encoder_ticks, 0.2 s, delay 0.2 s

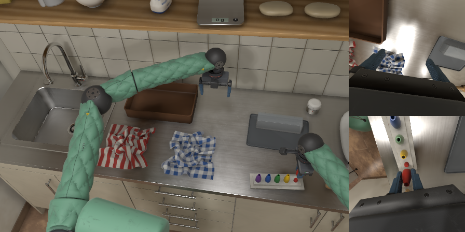R joints 56 84 -54 122 87 -93 -61, 590 -516 97, 0 -1 -100, 99 13 0, 24. L joints 102 9 -95 72 -78 90 -118, 875 -136 218, 0 0 -100, 0 -100 0, 110. Torso joints 675. Base. Camera -120 -258 1351, 58 20 -79, 20 -98 -10
2685,3001,1432,3431,3040,986,1356,24,3204,2155,969,2868,1155,3077,709,110,675,0,0,2048

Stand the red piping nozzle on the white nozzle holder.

2652,2998,1414,3428,3010,1027,1357,20,3204,2155,969,2867,1155,3077,709,110,675,0,0,2048
